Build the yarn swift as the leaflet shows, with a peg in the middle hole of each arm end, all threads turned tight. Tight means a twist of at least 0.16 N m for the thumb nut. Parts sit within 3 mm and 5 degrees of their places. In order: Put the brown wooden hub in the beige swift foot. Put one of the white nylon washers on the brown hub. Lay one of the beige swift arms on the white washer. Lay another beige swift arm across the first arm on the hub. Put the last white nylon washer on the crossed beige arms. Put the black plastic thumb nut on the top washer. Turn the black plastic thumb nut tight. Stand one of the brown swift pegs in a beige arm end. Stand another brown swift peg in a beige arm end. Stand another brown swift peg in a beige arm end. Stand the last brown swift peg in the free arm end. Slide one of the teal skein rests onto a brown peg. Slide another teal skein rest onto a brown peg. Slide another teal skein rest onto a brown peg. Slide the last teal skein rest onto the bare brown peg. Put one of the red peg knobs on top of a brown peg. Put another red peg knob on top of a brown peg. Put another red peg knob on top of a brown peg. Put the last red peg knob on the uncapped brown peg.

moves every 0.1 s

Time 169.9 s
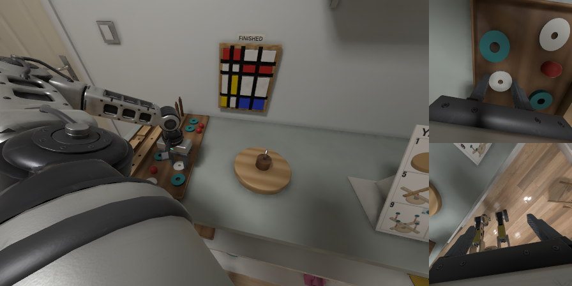C541 R591552248500600500565500424110e609508179 L466614349500600500404500527047e409525322 E549541

L501485500
L507477499
L515472500
L528471500
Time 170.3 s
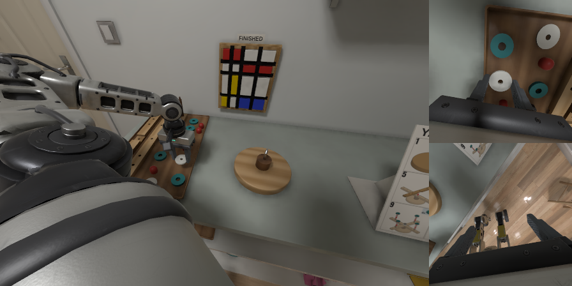C541 R591552248500600500565500424110e609508179 L471604349500600500404500527047e409524321 E549541

L541472500
L548475500
L551477500
L552480500
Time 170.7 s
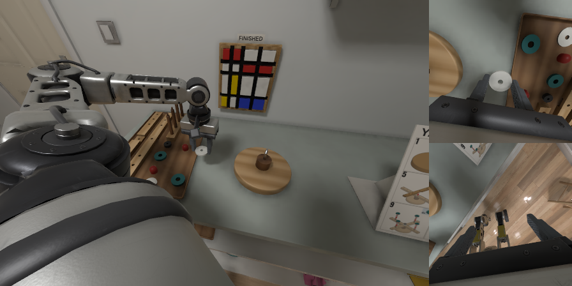C541 R591552248500600500565500424110e609508179 L492593349500600500404500527047e420530332 E549541

L552481500
L552482500e547507526
L553483500
L553484500
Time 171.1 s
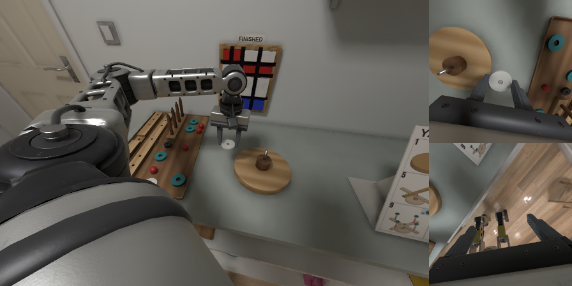C541 R589554247500600500565500424110e608510178 L515587347500600500404500527047e440536342 E549541

L553486500
L551489501
L545494500
L531501500
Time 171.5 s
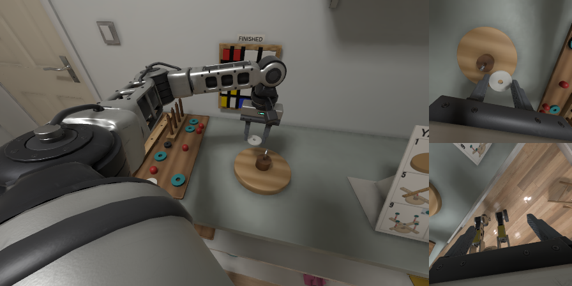C541 R589554247500600500564500424110e607510178 L536583347500600500404500527047e462537347 E549541

L517506500
L506506500
hold
L500500500
hold
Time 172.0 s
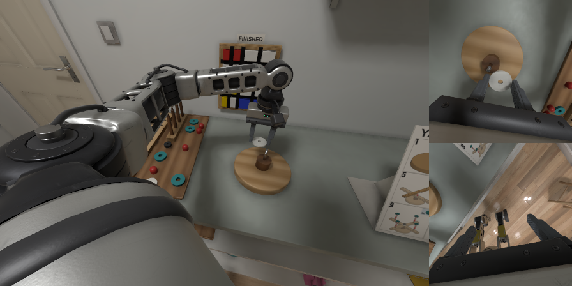C541 R589554247500600500565500424110e608510178 L538585347500600500404500527047e467538347 E549541

hold
L503500498
L507501495
L510503493e509497500
L511503492e510497500
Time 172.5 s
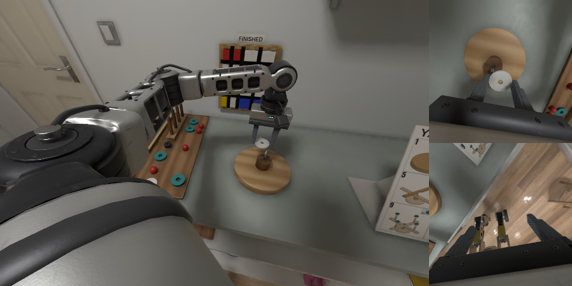C541 R589554247500600500564500424110e608510177 L541585345500600500404500527047e469538347 E549541

L511503493e511502499
L509503495e509503499
L505504497
L502505498
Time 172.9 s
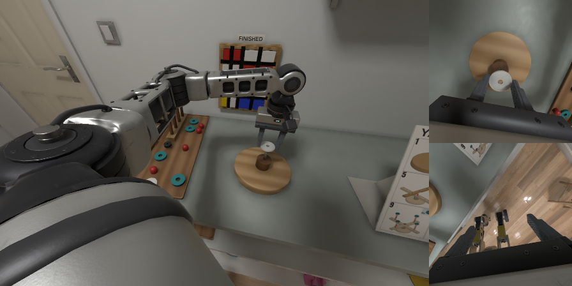C541 R591552248500600500565500424110e609508179 L546585344500600500404500527047e474537347 E549541

L501507499
L500510500
L500512500
L500511500
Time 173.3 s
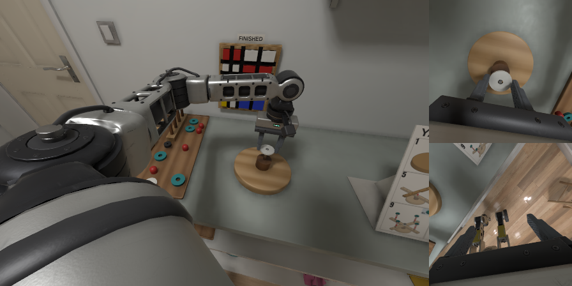C541 R591552248500600500565500424110e609508179 L546589344500600500404500527047e474538347 E549541

L500511500
L500512500
L500512500
L500512500
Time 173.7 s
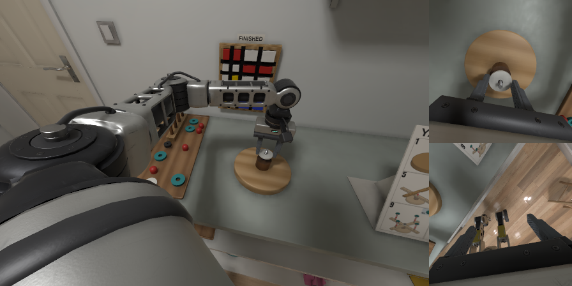C541 R591552248500600500565500424110e609508179 L546594344500600500404500527047e474541347 E549541

L500511500
L500509500
L500507500
L500506500
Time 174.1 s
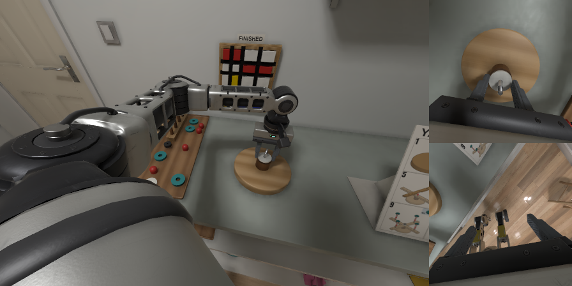C541 R591552248500600500565500424110e609508179 L546598344500600500404500527047e474542347 E549541

L500504500
hold
hold
L500500500500500500515
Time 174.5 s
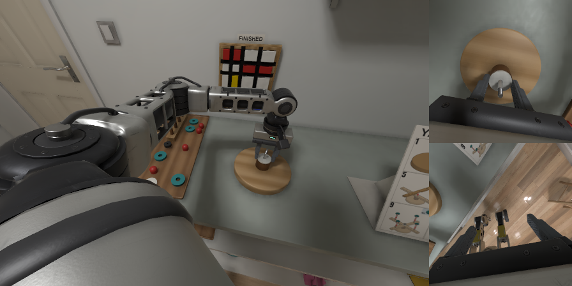C541 R591552248500600500565500424110e609508179 L546599344500600500404500527047e474543347 E549541

hold
hold
hold
L500498500
L500493500
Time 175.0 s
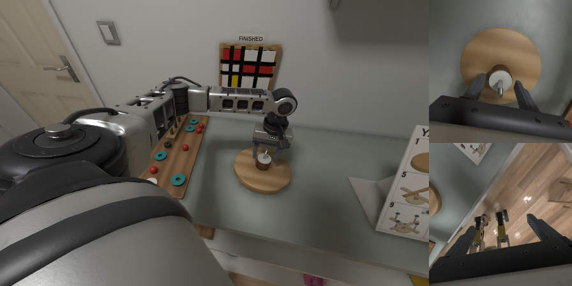C541 R591552248500600500565500424110e609508179 L546599344500600500404500527062e474543347 E549541

L500485500
L500473500
L499465500
L493469501e495485502
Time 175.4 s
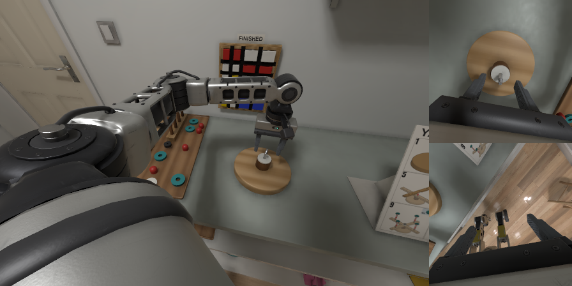C541 R591552248500600500565500424110e609508179 L546588344500600500404500527062e474539347 E549541

L484477502500499500500e486488502
L468486505e469491502
L455493507499499500500
L448498507499498500500
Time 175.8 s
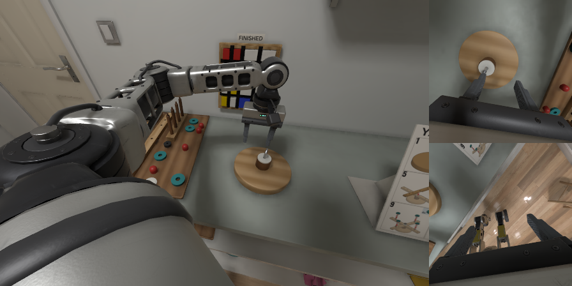C541 R590552248500600500565500424110e609508179 L533581346501600500403501526062e461534348 E549541

L446501507
L446505507500499501500
L447506508
L447507509500499500500
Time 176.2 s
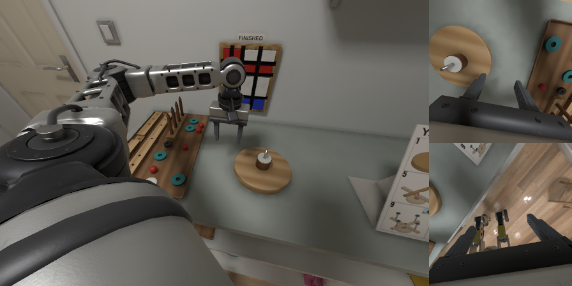C541 R591552248500600500565500424110e609508179 L509582349500600500403500524062e437533342 E549541

L446507510500498500500
L447507512
L448507514500499501492
L449507517500498501500
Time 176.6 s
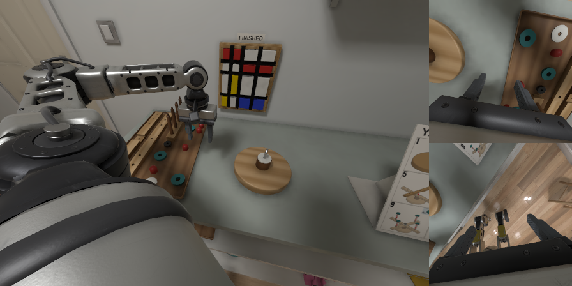C541 R591552248500600500565500424110e609508179 L485585355500600500402500522055e417529330 E549541

L449507519
L450507520500499500500
L450508522500498500500
L452507525
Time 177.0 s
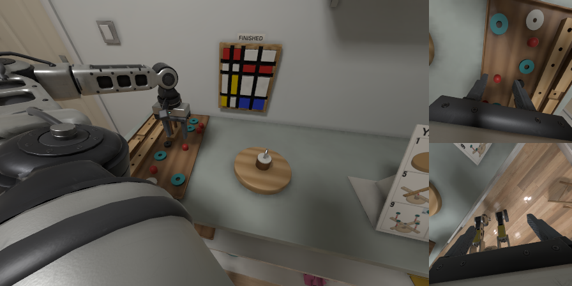C541 R591552248500600500565500424110e609508179 L463589364501600500402501519054e407524319 E549541

L453507527500499501500e491499488
L454507529500499501500e496502495
L455507530500498500500e499501499
L455508530e502501503
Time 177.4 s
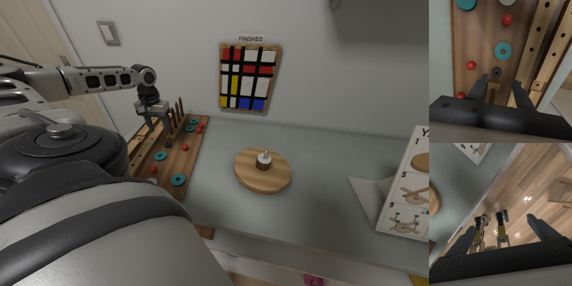C541 R591552248500600500565500424110e609508179 L443592376501600499401501517054e405524316 E549541

L456509531501499501500e505505508
L457511531500499501500e509505512
L459513531500499500500e513505517
L462518528e515509519
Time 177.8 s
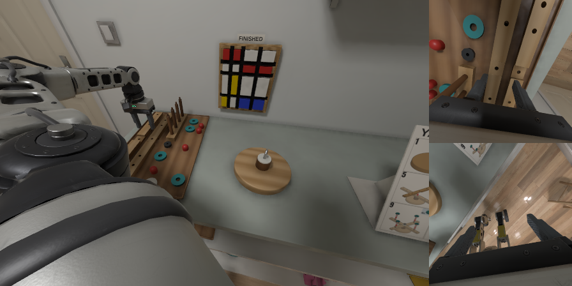C541 R591552248500600500565500424110e609508179 L423597390501600499401501515054e409526321 E549541

L467520524e518509520
L479519516501500501500
L491515508
L498508503
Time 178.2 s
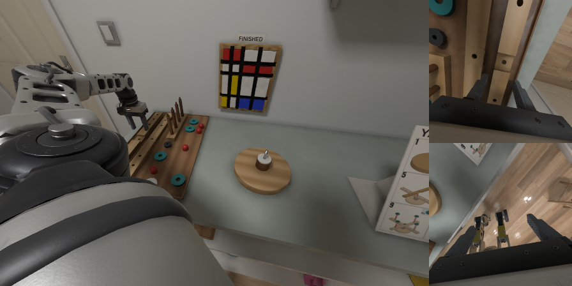C541 R589554247500600500564500424110e608510177 L412607396500600500401500516054e414531327 E549541

L500503501
hold
hold
hold
hold
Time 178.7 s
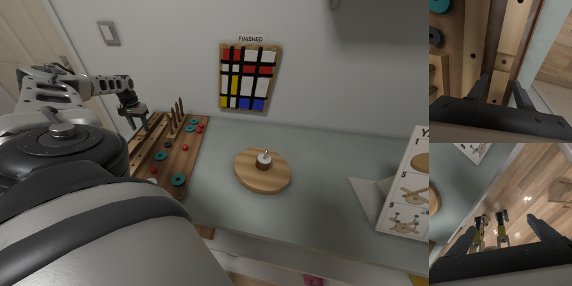C541 R589554247500600500564500424110e608510177 L412608397500600500401500516054e415532328 E549541

L500505499
L500510499
L500513500
L500514500
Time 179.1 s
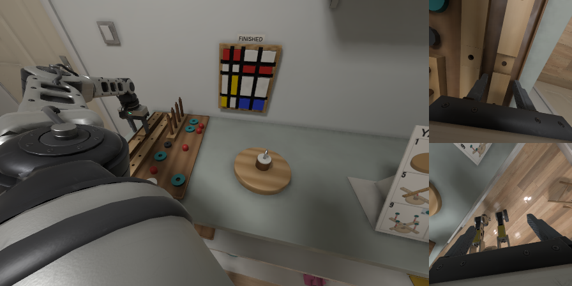C541 R589554247500600500565500424110e608510178 L412611396500600500401500516054e416532328 E549541

L499510500
L500505500
hold
hold
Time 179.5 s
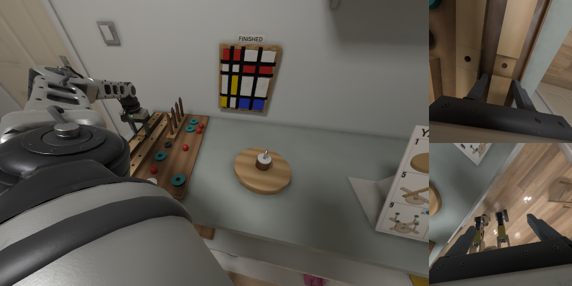C541 R589554247500600500565500424110e608510178 L412614396500600500401500516054e417533329 E549541

L500500500500500500460
L500500500500500500460
L500500500500500500460
hold
L500499500
